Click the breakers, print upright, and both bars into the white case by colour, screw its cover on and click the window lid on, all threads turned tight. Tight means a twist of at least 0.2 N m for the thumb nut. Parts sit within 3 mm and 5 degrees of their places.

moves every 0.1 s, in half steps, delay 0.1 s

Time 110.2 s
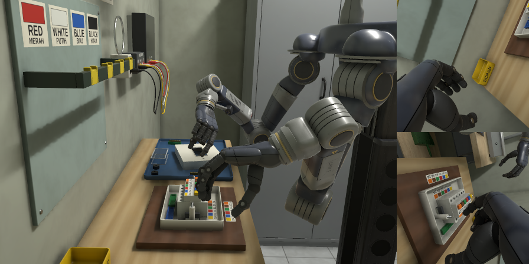C515 R502582502455586477545500411051t515501624i515591625m507543574r490540566l478540560e561586564 L513570390458586473584526452046t515484624i521423625m504422625r488422622l473420609e569590433

R502506549538448492500e431434541
R502506549536448489500e430418554
R501508552535450485500e435412552
R501510552531450480500e443410540
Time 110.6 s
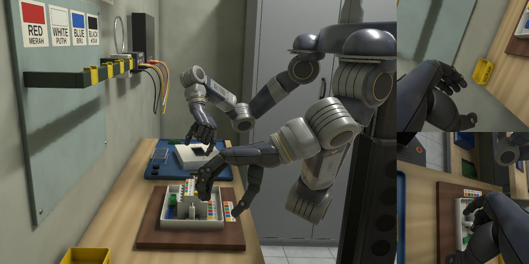C515 R502584514468594488577518439051t515501624i515591625m507543574r490540566l478540560e546572573 L513570390458586473584526452046t515484624i521423625m504422625r488422622l473420609e569590433

R501516552525448478500e451412528
R500526550522446475500e456414515
R499542544517446473500e459420500
R501554537513448475500e463432485
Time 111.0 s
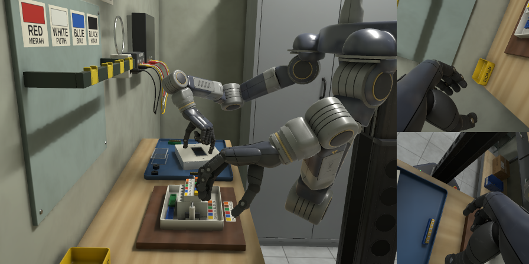C515 R503589525488599497597511478051t515501624i515591625m507543574r490540566l478540560e535553580 L513570390458586473584526452046t515484624i521423625m504422625r488422622l473420609e570590433

R500554524508464483500e474456481
R500544511503484492500e484478483
R503524503501494497500e494492492
hold
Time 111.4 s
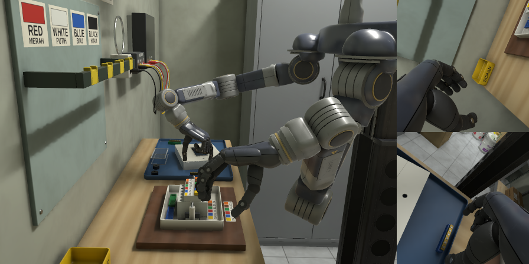C515 R503600530500600501600500500051t515501624i515591625m507543574r490540566l478540560e530542578 L513570390458586473584526452046t515484624i521423625m504422625r488422622l473420609e569590433

R503500501
hold
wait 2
R504500498
hold
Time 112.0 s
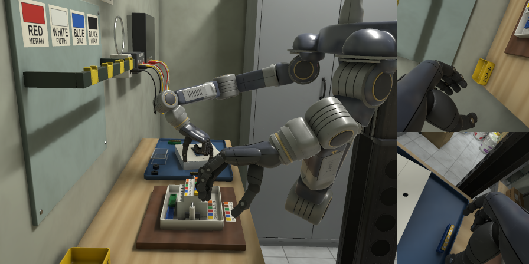C515 R503600530500600501600500501051t515501624i515591625m507543574r490540566l478540560e530542577 L513570390458586473584526452046t515484624i521423625m504422625r488422622l473420609e569590433

hold
hold
R502520499t500505500i499494500e498498494
R502542499e496498491
R500546500i500494500e498504490
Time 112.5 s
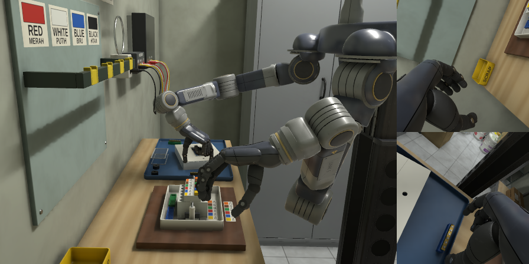C515 R503602529500600501600500501050t515502624i515590625m507543574r490540566l478540560e529542577 L513570390458586473584526452046t515484624i521423625m504422625r488422622l473420609e570590433

R501540502498498501500t500504500i500494500
R503528501t500504500i500494500
R503516501t500504500i500495500
R503508501t500504500i500499500
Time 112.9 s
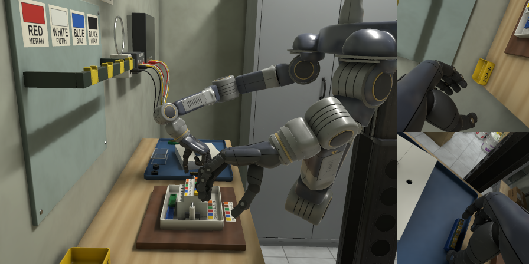C515 R503611529500600500600500502040t515508624i515582625m507543574r490540566l478540560e529544575 L513570390458586473584526452046t515484624i521423625m504422625r488422622l473420609e569590433

Rt500504500
R500500500t500499500i500499500
Rt501507500i501491500m500500499r500500499l501500499
Rm500500497r500500497l501500498
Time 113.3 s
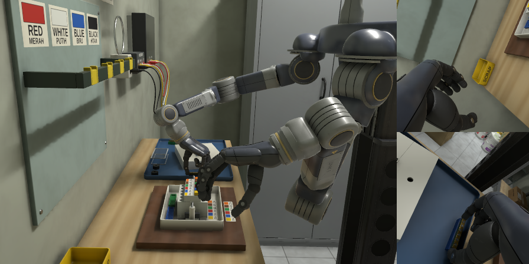C515 R503612529500600500600500502036t515511624i515581625m507543574r490540566l478540560e529545575 L513570390458586473584526452046t515484624i521423625m504422625r488422622l473420609e569590433

Rl500500497
R503498501t500509499i501490499m500500497r500500497
R501492502t500510499i501489499m500500498r500501498l500500498
R500470500t500512499i501488498m500500498r500501498l501501498
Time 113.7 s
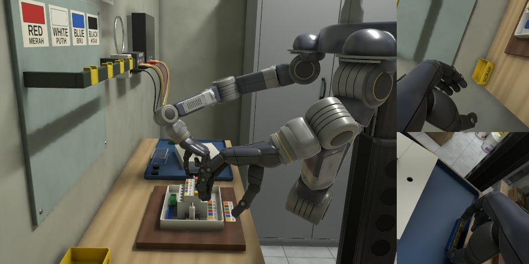C515 R503612529500600500600500502035t515511625i515578626m507543571r490540563l478540557e529545575 L513570390458586473584526452046t515484624i521423625m504422625r488422622l473420609e569590433

R502444495499504503500t500514499i501486498m500501498r500501498
R501424482495518518500t501515499i501485498m500501498r500501498l500501498
R499414468488532532500t501517498i501485497m500501498r500501498
R497424453481538537500t501518498i502483497m500500498
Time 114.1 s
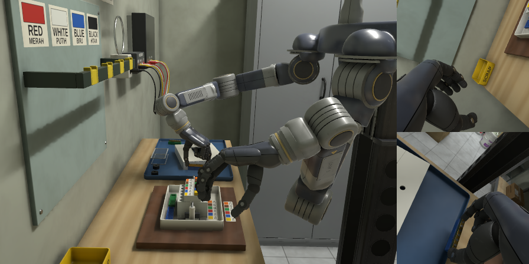C515 R502601527494600498600506496034t515512625i515578625m507544568r490541560l479541555e530541579 L513571390458586473584526452046t515484624i521423625m504422625r488422622l473420609e569590433

R493442440475540537500
R489460430468540536500t501520497i502481497m500500498r500501499l501500499
R487474425463540529500e524530520
R484480418459542516500t502522497i502479496r500501498l500500498e517536504
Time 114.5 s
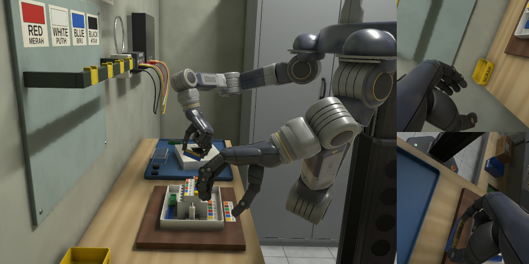C515 R499588514464592487588529463034t515512625i515577625m507544566r490542559l478541554e535542588 L513570390458586473584526453046t515484624i521423625m504422625r488422622l473420609e569590433

R482484412458544503500t502523496i503477495m500500499e510544489
R479486407458546494500e504546474
R476488406461546486500t501524496i503476495m500501498r500500499l500501499e497542464
R476488406467546479500e488530453
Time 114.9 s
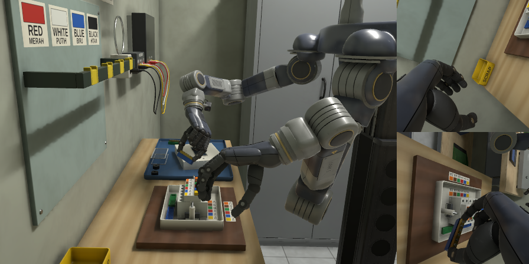C515 R494583494453584475568517429034t515513624i515578625m507544565r490543557l478541552e538550586 L513570390458586473584526452046t515484624i521423625m504422625r488422622l473420609e569590433

R476486406475546472500e477514442
R475486408488544462500e462488427
R475488413500540454500e452466414
R475492413511538454500e452452399
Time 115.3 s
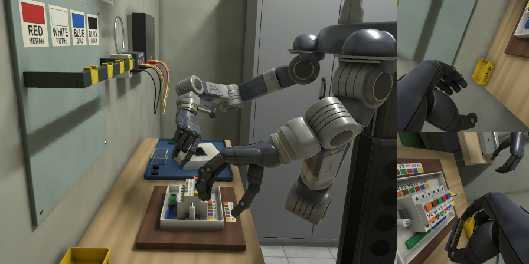C515 R489580473463589474539490409034t515513624i515578625m507545563r490543557l478542551e532552574 L513570390458586473584526453046t515484624i521423625m504422625r488422622l473420609e569590433

R477502416518538455500e460450387
R481530430522536460500e474458389
R487556449522532466500
R493558475515520480500
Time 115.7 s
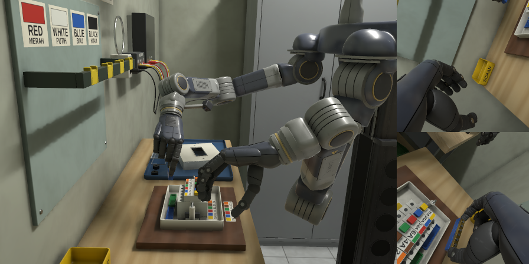C515 R484582456491599492508493401034t515513624i515578625m507545563r490543557l478542551e524542551 L513571390458586473584526453046t515484624i521423625m504422625r488422622l473420609e569590433

R499548494508508492500
R502528504
hold
hold
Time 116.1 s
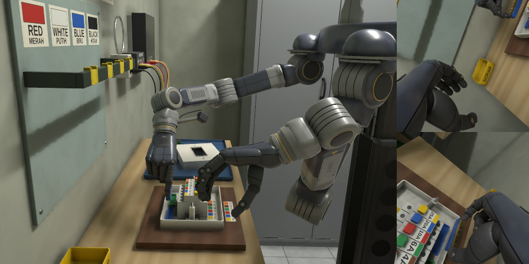C515 R483592453500600500499500400034t515513624i515578625m507545563r490543557l478542551e524543542 L513570390458586473584526453046t515484624i521423625m504422625r488422622l473420609e569590433

hold
R506516498497500503500
R507534495495498509500
R508540499494498516500t502524496r499501499
